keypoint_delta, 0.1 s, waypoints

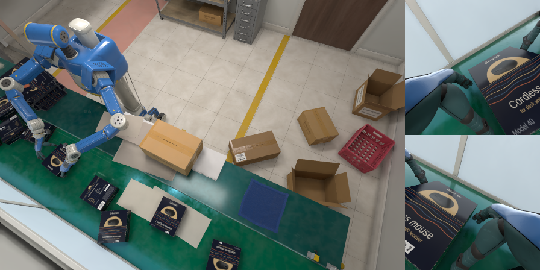R -1130 1321 507, 27 95 -15, -49 0 -87, 96, tips 15 -12 123, 22 106 124, 4 106 125. L -957 1319 396, -26 95 17, 55 0 83, 96, tips 15 12 123, 21 -104 125, 4 -106 125. Base. Camera 2130, -4 90 42, 100 5 0

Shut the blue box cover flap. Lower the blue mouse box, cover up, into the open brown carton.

R508501493502499500502499500t500500500i500499500 L493501505496500501497500501t500500500i501498499 B500500500
